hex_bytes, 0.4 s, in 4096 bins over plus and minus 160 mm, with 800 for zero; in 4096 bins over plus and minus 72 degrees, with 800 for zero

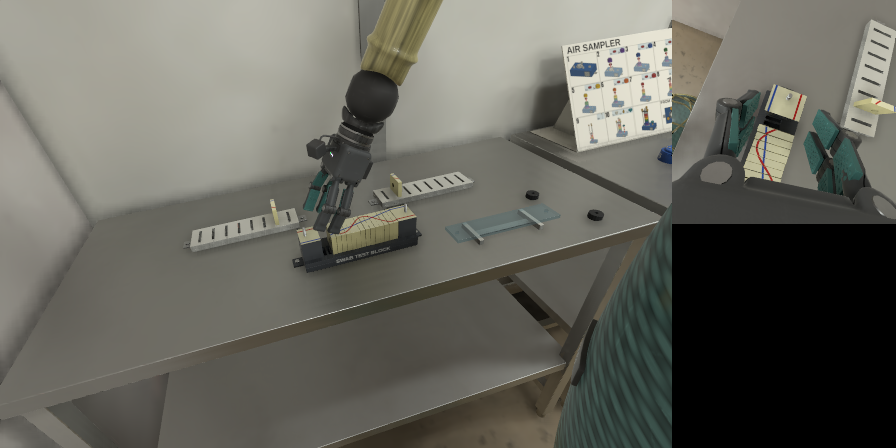R -61 352 544, -46 88 -15, -32 0 95, 66. Base. Camera 457, -5 57 82, 100 10 0

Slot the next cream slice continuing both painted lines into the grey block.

5FF9545F6A1680C428681800800800
